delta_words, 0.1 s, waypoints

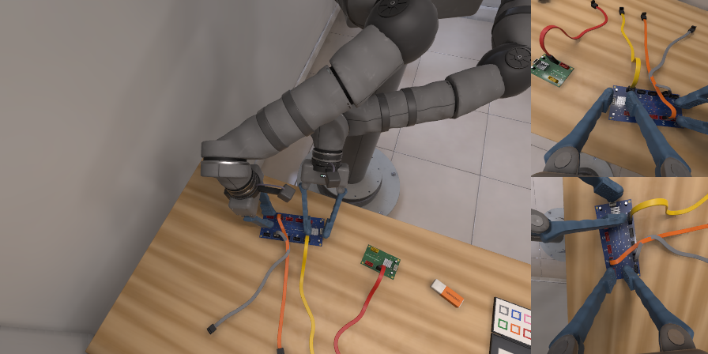R -58 692 282, 21 98 -4, -17 0 -99, 14. L 60 704 252, -13 74 -66, -98 0 19, 24. Camera 725, -8 87 49, 100 9 0

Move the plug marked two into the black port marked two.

R right 9 down 5 away 8 tipleft 2 L right 1 down 18 away 2 tipaway 1 tipright 1 close 24
